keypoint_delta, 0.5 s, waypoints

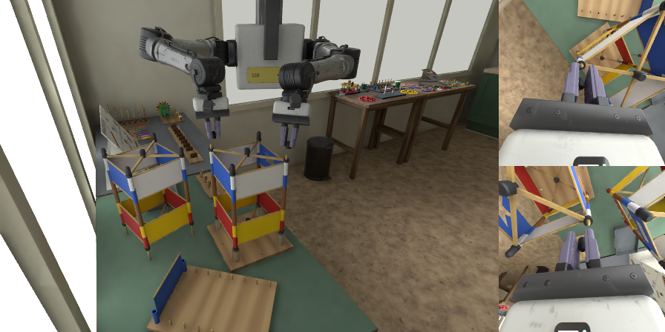R -109 312 766, 4 99 -13, -97 0 -26, 13. L 102 307 685, -12 91 -40, -95 0 30, 13. Camera 676, 0 48 87, 100 1 0

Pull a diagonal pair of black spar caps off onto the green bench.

R467522525493499503520499502 L462489567510499497486499504
